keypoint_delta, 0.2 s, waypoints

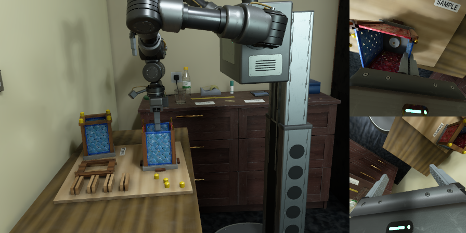R -139 92 1441, 0 100 0, -66 0 -75, 110. L -80 351 1130, 0 100 0, -7 0 100, 2. Base. Camera 488, -1 27 96, 100 5 0

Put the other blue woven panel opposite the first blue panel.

R500500500 L500500500499500514501500486 B500500500
